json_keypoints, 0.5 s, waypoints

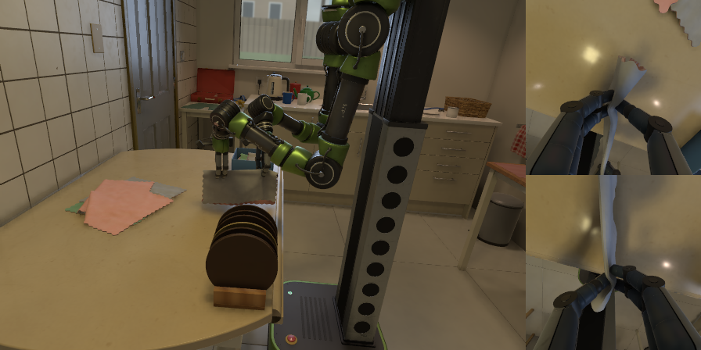R 317 0 920, 0 0 -100, 37 -93 0, 0, tips 0 -10 146, 12 4 147, -12 5 147. L 467 56 920, 0 0 -100, 36 -93 0, 0, tips 0 8 145, 12 -5 146, -12 -6 146. Base. Camera 279 1116 1342, 3 -93 -36, -100 -6 6
{"right": {"points": [316.9, -0.3, 1040.0, 313.4, 9.0, 920.0, 320.7, -9.6, 920.0], "thumb": [0.0, -10.0, 145.6], "index": [11.5, 3.8, 146.8], "middle": [-11.5, 4.7, 147.0]}, "left": {"points": [466.6, 56.6, 1040.1, 470.2, 46.9, 920.1, 463.0, 65.6, 920.1], "thumb": [0.0, 8.0, 145.0], "index": [11.5, -4.6, 146.5], "middle": [-11.5, -5.6, 146.5]}, "base": [0.0, 0.0, 0.000]}

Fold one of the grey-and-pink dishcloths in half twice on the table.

{"right": {"points": [316.6, -0.3, 1040.0, 313.0, 8.9, 920.0, 320.3, -9.7, 920.0], "thumb": [0.0, 14.8, 132.0], "index": [11.5, -15.1, 137.1], "middle": [-11.5, -15.5, 136.5]}, "left": {"points": [466.8, 56.7, 1040.1, 470.5, 47.1, 920.2, 463.3, 65.7, 920.1], "thumb": [0.0, -14.8, 132.2], "index": [11.5, 13.7, 136.8], "middle": [-11.5, 12.6, 137.1]}}
